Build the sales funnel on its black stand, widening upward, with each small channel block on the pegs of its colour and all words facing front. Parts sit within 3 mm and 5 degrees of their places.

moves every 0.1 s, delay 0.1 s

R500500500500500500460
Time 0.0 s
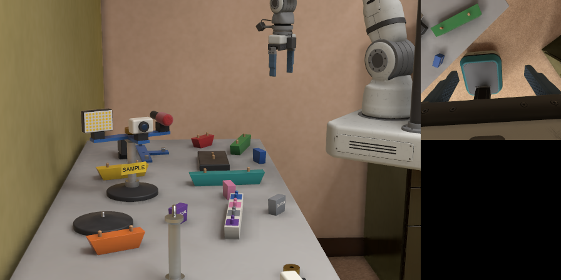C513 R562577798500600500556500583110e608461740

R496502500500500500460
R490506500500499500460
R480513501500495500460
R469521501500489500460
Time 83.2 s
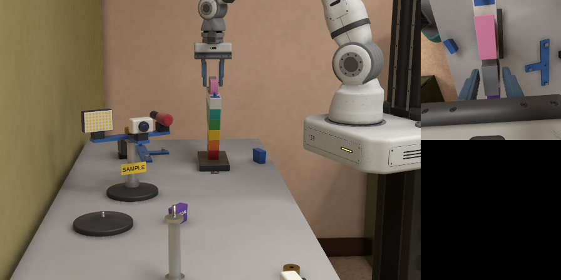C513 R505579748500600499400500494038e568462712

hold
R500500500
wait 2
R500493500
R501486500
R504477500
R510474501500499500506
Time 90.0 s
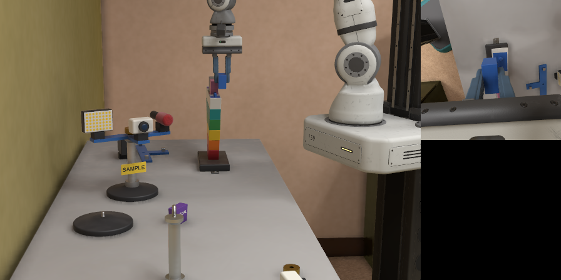C513 R510573718500600500400500495021e581456698

R490505499
R495505499
R498506500
R499506500
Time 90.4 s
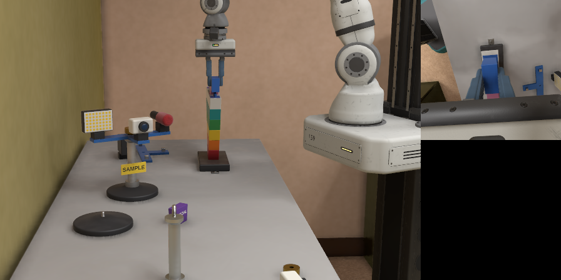C513 R506575718500600500400500495021e576458699

R500507500
R501507500
R501507500
R500506500
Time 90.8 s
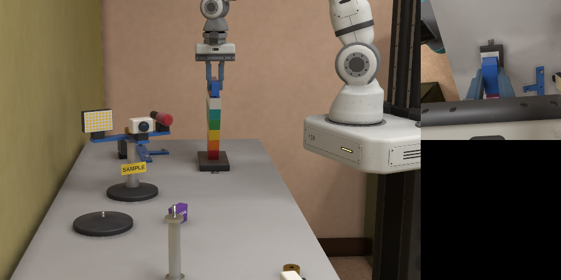C513 R506578718500600500400500495021e574458699

hold
hold
R500501500500500500517
hold
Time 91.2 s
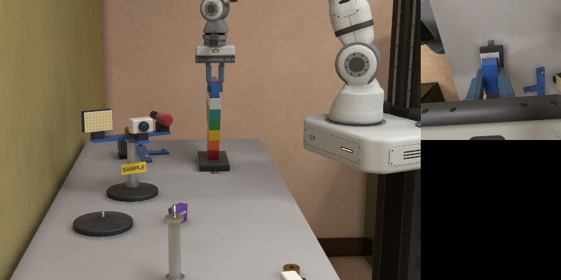C513 R506579718500600500400500495021e573459700

hold
hold
hold
hold
R500493500
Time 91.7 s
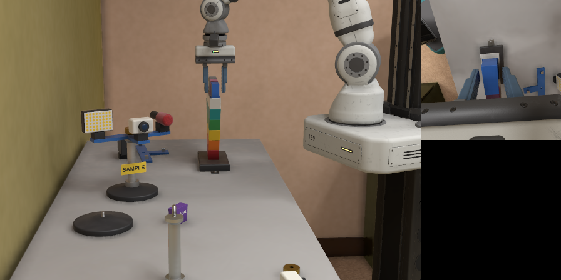C513 R506579718500600500400500495038e573459700

R500486500
R501480497
R502480490500500500506
R500485474500501500500
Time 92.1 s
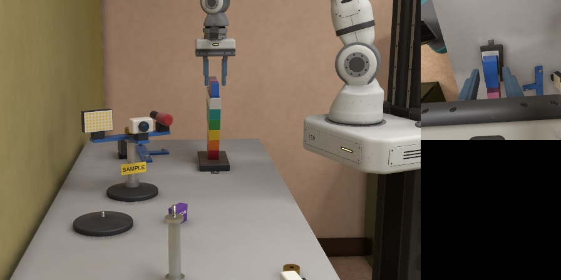C513 R506573717500600500400500495038e577458698

R499493457500502500500
R496506445500504500500
R493516441500507500500
R489524441500509500500
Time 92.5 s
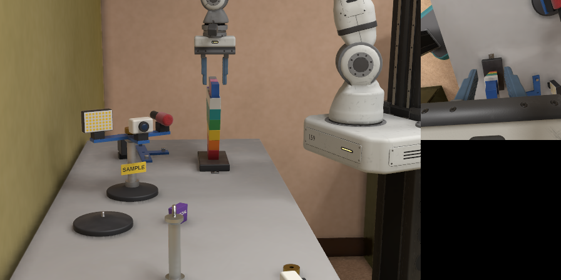C513 R506572698500600500400500499044e580456694

R487528442499510500500
R487531444499511500500
R487533445499512500500
R486534445499512500500
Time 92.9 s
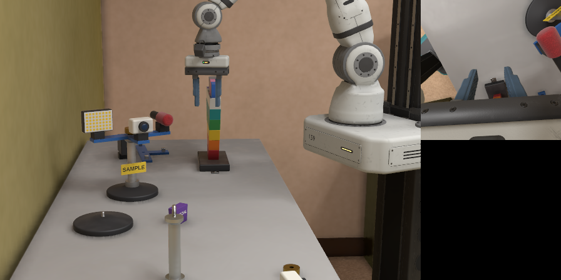C513 R501584674500600500401500514044e568460687

R485534446499512501500
R486534446499511501500
R486534446499511500500
R485534445500512500500
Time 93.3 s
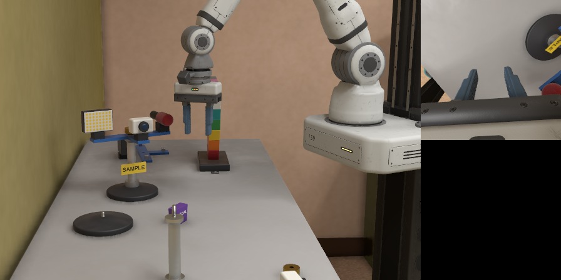C513 R495598651500600500405500530044e554468675

R485533445500512500500
R486532444499510501500
R487531445499508501500
R488529448499506500500
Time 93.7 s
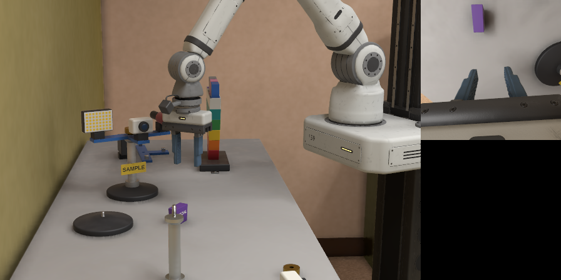C513 R489612628500600500411500545044e542480660

R489525454499504500500
R492518467
R496511480
R498504491
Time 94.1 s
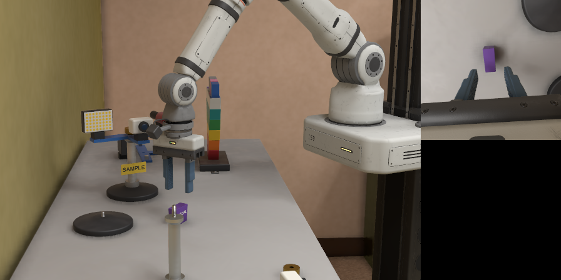C513 R485621611500600500413500549044e537492648

hold
hold
hold
R500506500
R500512500
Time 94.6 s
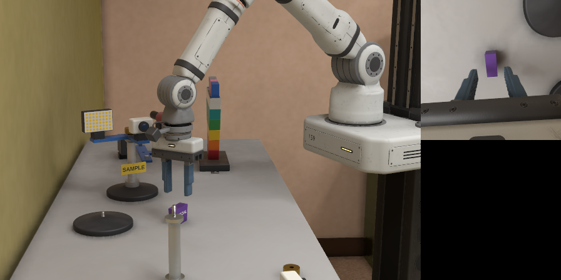C513 R485621610500600500413500549044e536494646

R500519501
R500523501
R500523501
R500519500500500500460
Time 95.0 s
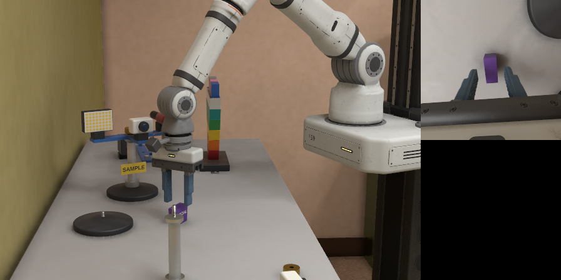C513 R485629610500600500413500549044e533498645

R500514500500500500460
R500509500500500500460
hold
R500501500500500500466
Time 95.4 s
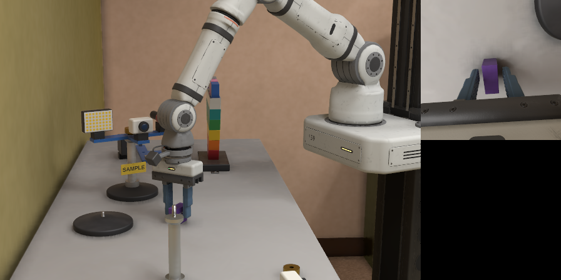C513 R485635610500600500413500549034e531502643

hold
hold
hold
hold
R500492500
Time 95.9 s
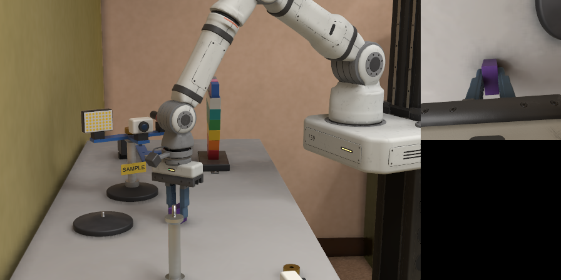C513 R485636610500600500413500549021e531503643

R500485501
R502481505
R504480511500501500500
R506476523500503500500
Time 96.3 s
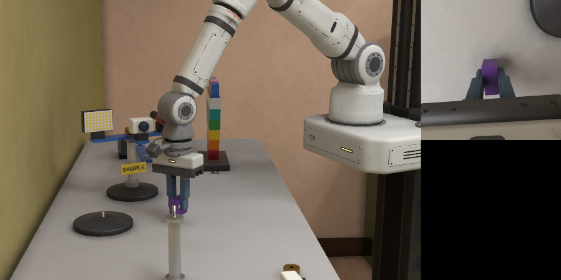C513 R485630611500600500413500549021e533499645

R509471535500506500500
R511467545500511500500
R511466549501516500500
R509467550501521500500
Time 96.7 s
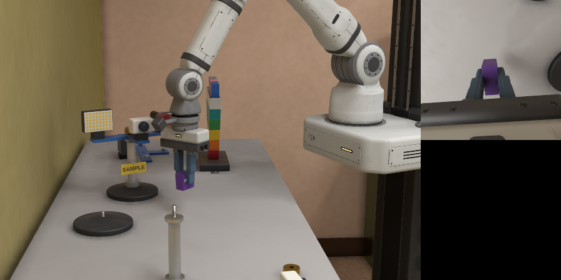C513 R488619624500600499418500557021e538487654

R508469549501525500500
R507471547500529499500
R506473546500530499500
R504474546501531500500
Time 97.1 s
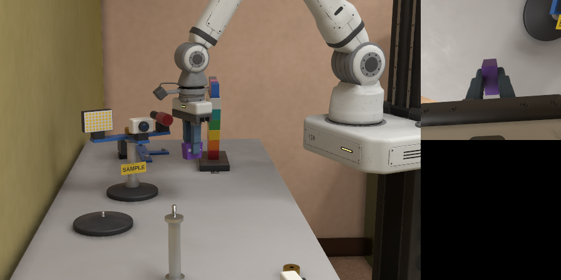C513 R492604647500600499447501585021e546474668

R504475547501531500500
R503475547500531500500
R501476547500530500500
R500477547501530499500
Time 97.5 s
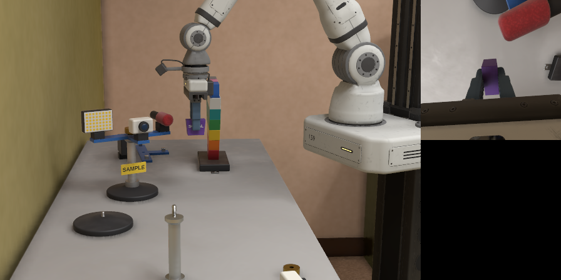C513 R493594667499600499490501599021e554467680

R499478548501530500500
R498479548501531500500
R498480549500531500500
R495482549500530500500
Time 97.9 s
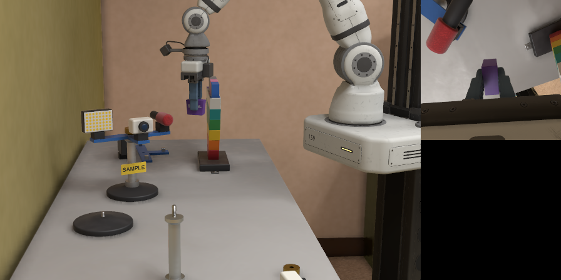C513 R493584687500600500534500594021e561463689

R494483549501530500500
R494484550501531500500
R493486550501531500500
R491488550500530500500
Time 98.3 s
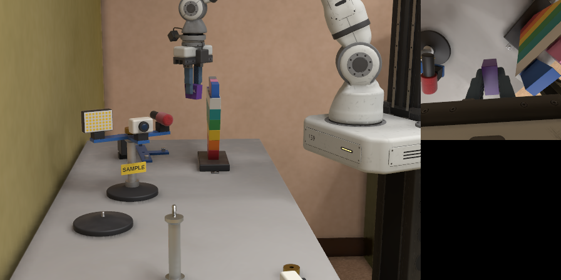C513 R491577708499600500572500569021e564462696

R491490551500530500500
R491492553501529500500
R492494555501527500500
R495496558501523500500
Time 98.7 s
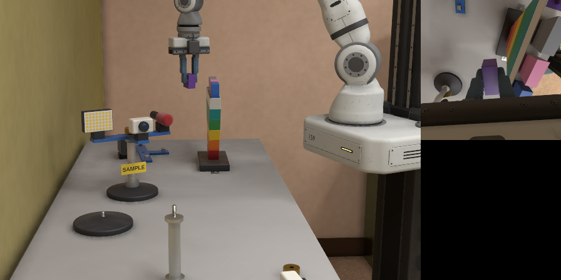C513 R487573730500600500595500533021e562464704

R501497560500519500500
R510497556500514500500
R516498549501509500500
R515498535501504500500
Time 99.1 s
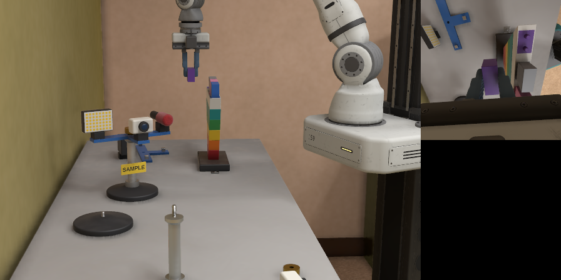C513 R489572754500600500600500507021e559467715

R511498521
R505499509
hold
hold
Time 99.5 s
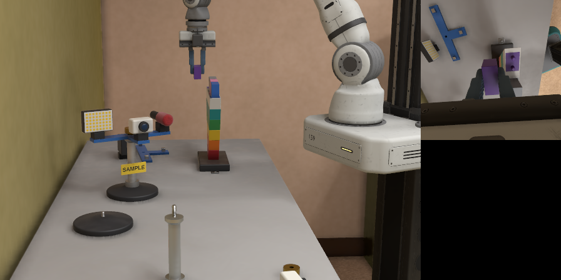C513 R492572763500600500600500505021e561467719

R505500500
R511501500
R517502501
R520503501
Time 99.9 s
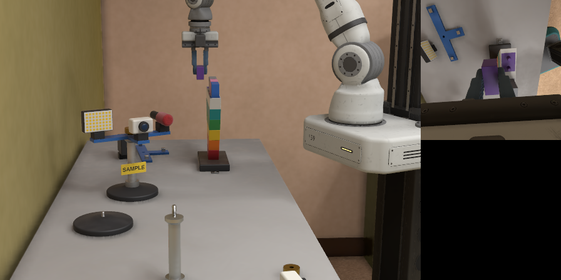C513 R495572763500600500600500506021e562466718

R520504501
R517505501
R510505501
R505505500
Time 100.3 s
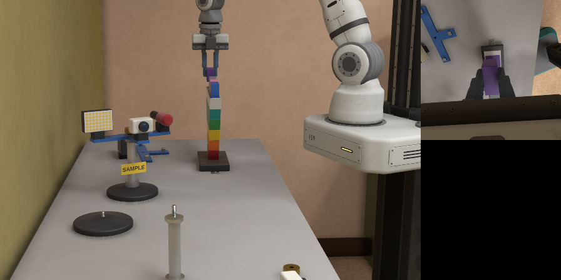C513 R503574763500600500600500505021e566464718

R502506500
R501507500
R500507500
R500507499
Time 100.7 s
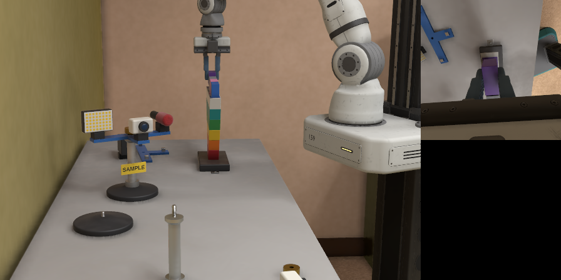C513 R504577763500600500600500506021e566465718

R500507499
R500506500
hold
hold
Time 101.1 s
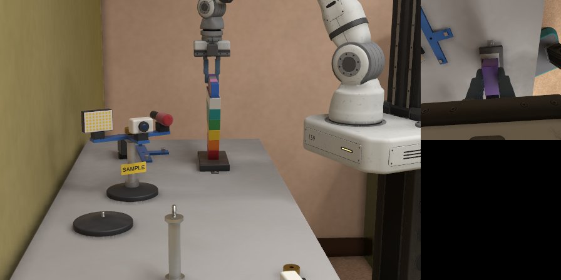C513 R504579763500600500600500506021e565465719

R500502500500500500517
hold
hold
hold
hold
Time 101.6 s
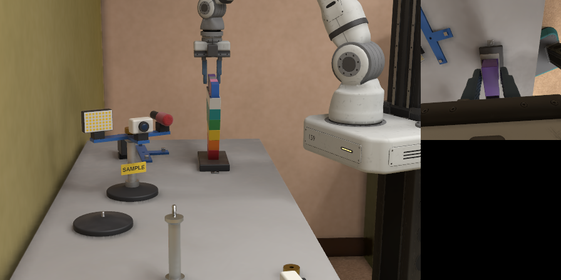C513 R504580763500600500600500506035e565466719

hold
hold
hold
R500493500
R501486500
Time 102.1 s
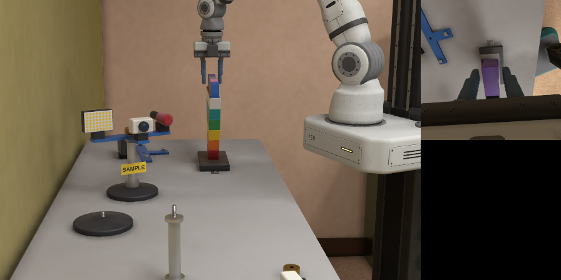C513 R504579763500600500600500506038e565466719

R502477499
R505470499500501500532
R517467497500503500500
R532467494500505500500
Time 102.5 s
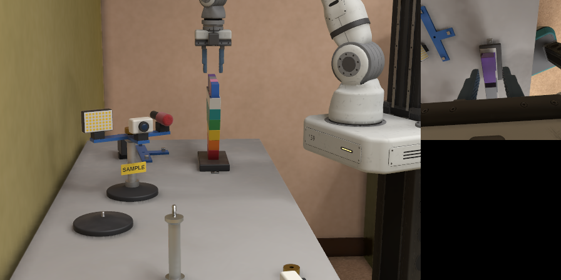C513 R505569763500600500600500505038e569463716

R545473492500508500500
R552479492500509499500
R550486494500508499500
R543490495500506500500
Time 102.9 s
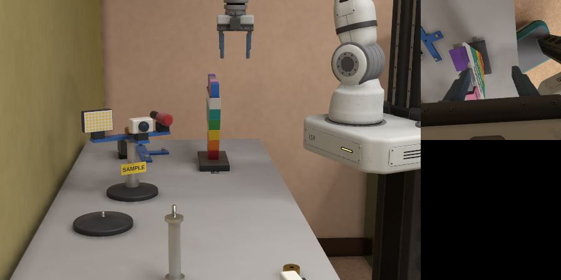C513 R524558760500600500600500493070e585457707

R530493496
R519496498500501499500
R508499499
R502500500
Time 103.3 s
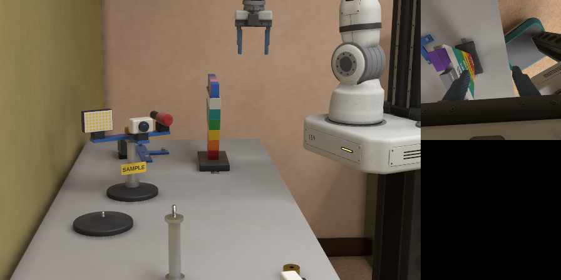C513 R536556758500600501599500489070e594455699

hold
hold
R495501501500500500472
R488503502
R477507503500498500500
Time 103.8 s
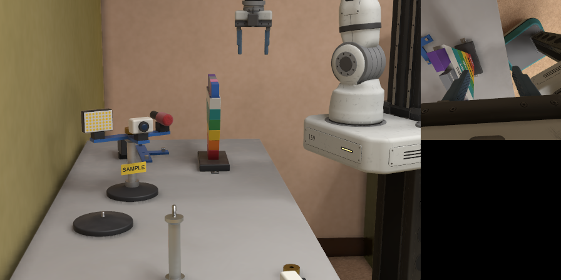C513 R535556758500600501599500489070e594455700

R466510504500495500500
R456514506500493500500
R451516508500491500500
R454516507500492500500
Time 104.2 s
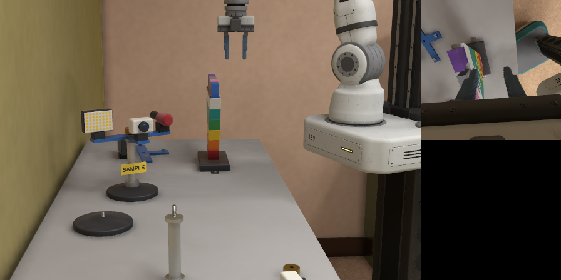C513 R519561760500600501600500497042e584457707

R462513505500494501500
R474509503500497501500
R484505502
R492503501500499500500
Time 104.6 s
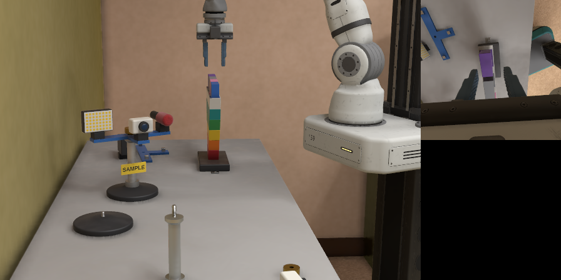C513 R505566762500600500600500505042e572462714

hold
hold
hold
hold
